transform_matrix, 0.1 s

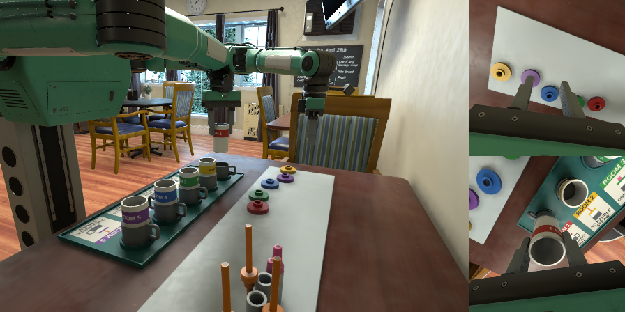R 452 192 168, 0 0 -100, -70 -72 0, 48. L 715 252 158, 0 0 -100, 15 -99 0, 42. Base. Camera 791 -539 326, -36 89 -28, 93 38 2
right matrix: 0.717 -0.697 -0.005 0.452 -0.697 -0.717 -0.001 0.192 -0.003 0.004 -1.000 0.168; gripper: 0.048
left matrix: 0.988 0.152 0.003 0.715 0.152 -0.988 -0.001 0.252 0.002 0.001 -1.000 0.158; gripper: 0.042
base: 0.000 0.000 0.000

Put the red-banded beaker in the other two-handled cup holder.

right matrix: 0.717 -0.697 -0.003 0.446 -0.697 -0.717 0.005 0.209 -0.006 -0.002 -1.000 0.151; gripper: 0.040
left matrix: 0.988 0.152 0.002 0.716 0.152 -0.988 0.000 0.252 0.002 0.001 -1.000 0.158
